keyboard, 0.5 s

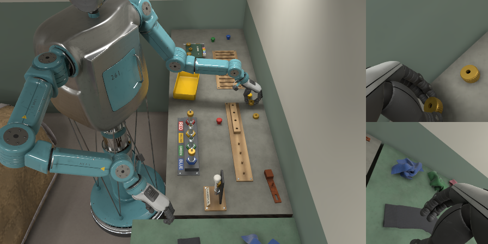R -85 937 525, 0 100 0, 87 0 -50, 42, tips 15 18 124, 24 75 126, 7 76 125. L 341 1106 1254, 1 100 0, -100 1 0, 23, tips 15 -26 124, 24 -63 126, 7 -65 125. Base. Camera 1139, -1 71 71, 100 1 0

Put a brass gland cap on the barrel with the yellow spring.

L> a83 r46 s59 e8 x16 thumb 0 -3 -1 index 0 2 0 middle -1 1 -1
